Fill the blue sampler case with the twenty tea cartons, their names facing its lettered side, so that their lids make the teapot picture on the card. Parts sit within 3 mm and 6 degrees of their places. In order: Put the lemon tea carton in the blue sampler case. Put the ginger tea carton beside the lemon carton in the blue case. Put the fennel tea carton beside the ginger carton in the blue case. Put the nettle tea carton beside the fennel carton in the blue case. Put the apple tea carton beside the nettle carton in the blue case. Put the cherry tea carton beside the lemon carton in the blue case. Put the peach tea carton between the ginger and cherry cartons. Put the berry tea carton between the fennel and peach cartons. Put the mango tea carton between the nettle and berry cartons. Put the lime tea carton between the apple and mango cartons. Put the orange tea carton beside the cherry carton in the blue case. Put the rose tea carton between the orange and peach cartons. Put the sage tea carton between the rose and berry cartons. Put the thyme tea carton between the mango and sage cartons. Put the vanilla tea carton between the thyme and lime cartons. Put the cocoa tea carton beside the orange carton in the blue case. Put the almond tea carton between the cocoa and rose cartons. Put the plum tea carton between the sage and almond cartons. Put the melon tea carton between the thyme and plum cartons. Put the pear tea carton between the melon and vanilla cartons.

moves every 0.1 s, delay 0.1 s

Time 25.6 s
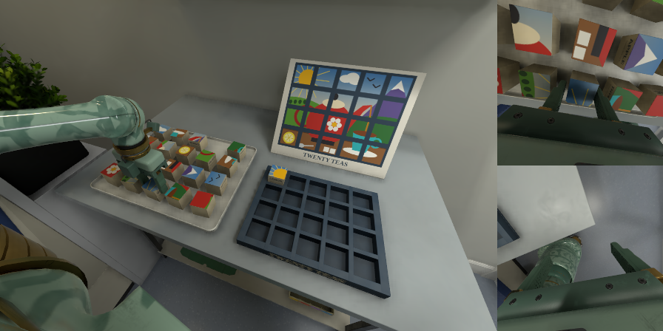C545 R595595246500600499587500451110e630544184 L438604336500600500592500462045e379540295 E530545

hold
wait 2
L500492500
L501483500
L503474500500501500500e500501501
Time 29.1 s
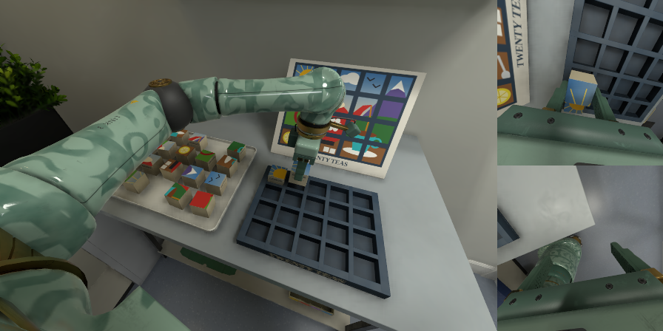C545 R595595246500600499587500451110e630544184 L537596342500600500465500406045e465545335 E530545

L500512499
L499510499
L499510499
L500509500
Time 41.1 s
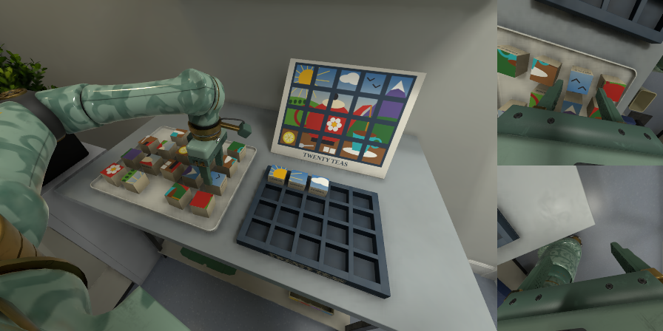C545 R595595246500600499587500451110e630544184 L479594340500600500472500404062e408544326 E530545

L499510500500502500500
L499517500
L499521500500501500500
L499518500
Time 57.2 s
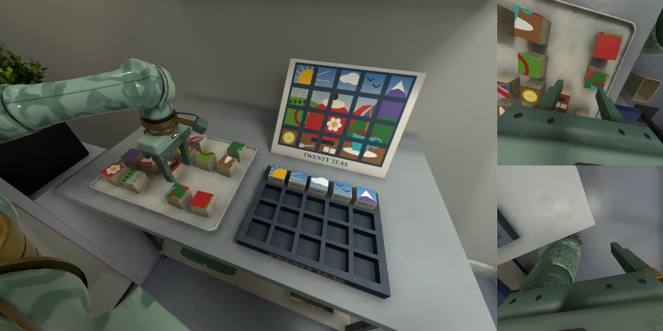C545 R595595246500600499587500451110e630544184 L454589339501600500466501406062e390540311 E530545

L437505506
L441508506
L452508505e486495470
L465507503
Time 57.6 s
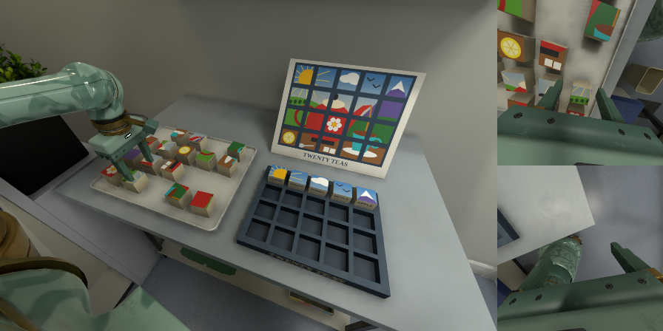C545 R595595246500600499587500451110e630544184 L426593342501600500466500406062e376534288 E530545

L481505502
L493503500
L499501500
L500500500
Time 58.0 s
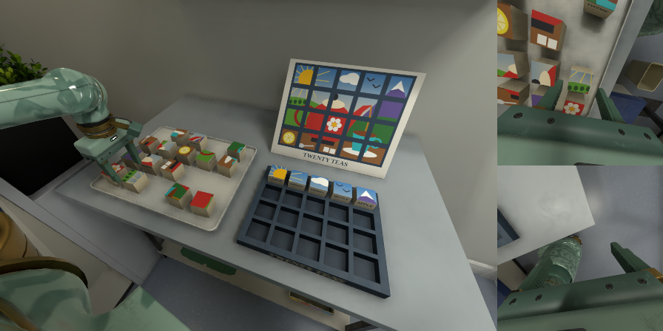C545 R595595246500600499587500451110e630544184 L420594342500600500466500406062e375534285 E530545

hold
hold
L501504499
L502509499
L502516500
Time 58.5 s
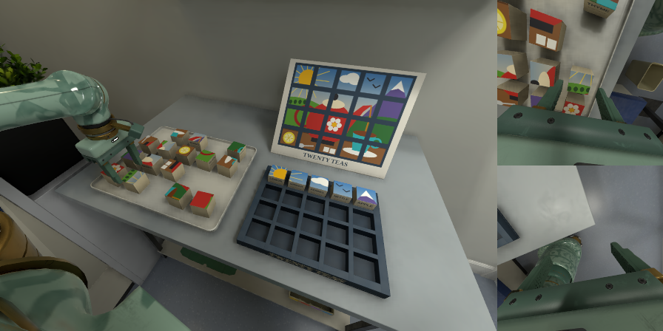C545 R595595246500600499587500451110e630544184 L421596342500600500466500406062e375534286 E530545

L501521500
L500518499
L500511499500500500478
hold
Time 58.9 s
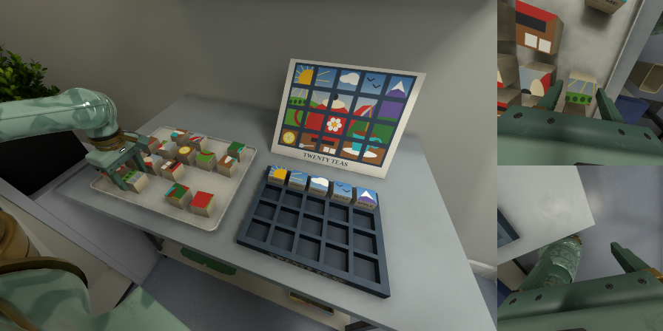C545 R595595246500600499587500451110e630544184 L421603342500600500466500406062e376534287 E530545

L500499500
hold
hold
hold
L500492500
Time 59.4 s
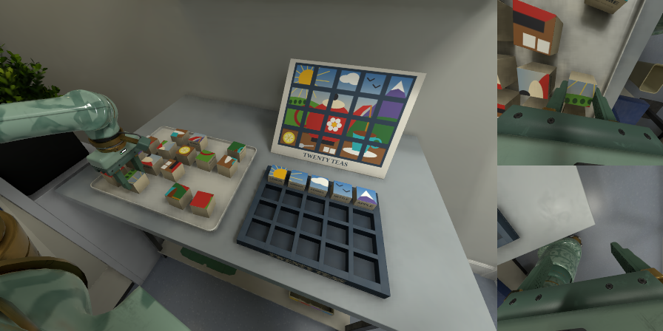C545 R595595246500600499587500451110e630544184 L421604342500600500466500406045e376535287 E530545

L500483500
L503475499500499500500
L508469499500497500500
L521469497499490500500
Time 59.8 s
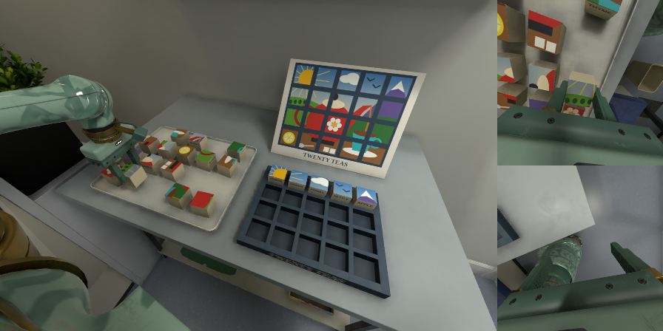C545 R595595246500600499587500451110e630544184 L423593342500600501468501405045e376533287 E530545

L536474496499483500500
L550485495500477500500
L559495494500474500500
L562499494499472500500
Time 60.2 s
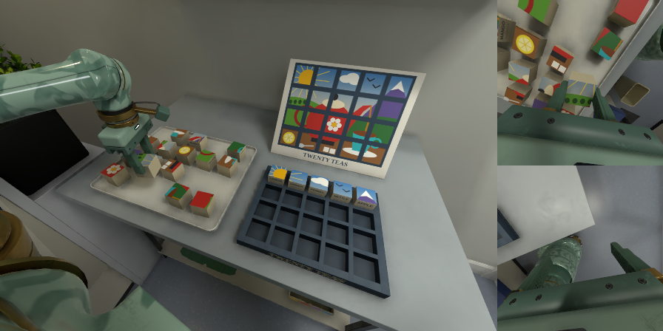C545 R595595246500600499587500451110e630544184 L443586340499600501500501400045e382536301 E530545

L563499494500471499500e536515547
L563499493500471499500e543511545
L562499493500470499500
L562500493500470500500
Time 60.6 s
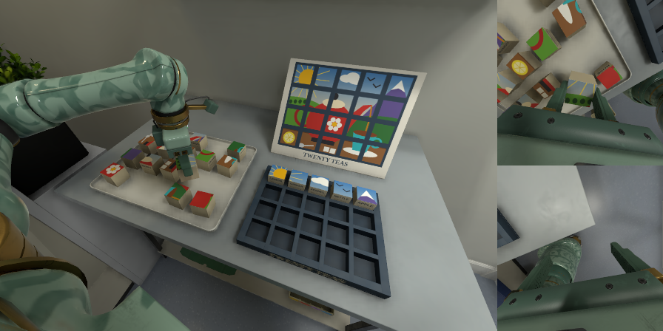C545 R595595246500600499587500451110e630544184 L467586338500600500538500407045e395541316 E530545

L563500494500471500500
L563500494501471499500
L562499493501471499500
L559499493500472499500
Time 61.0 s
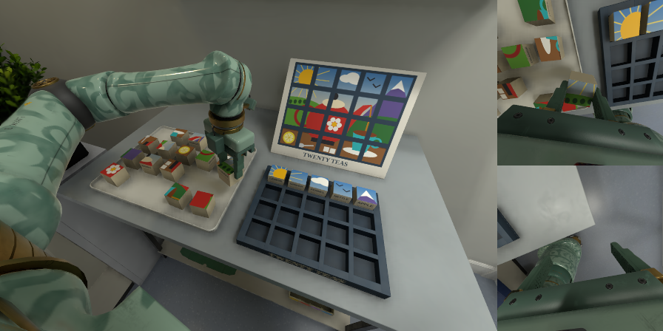C545 R595595246500600499587500451110e630544184 L498586335499600500578501437045e427540334 E530545

L555500495500474499500
L542503496501479499500
L527505497501486499500
L513507499500493498500
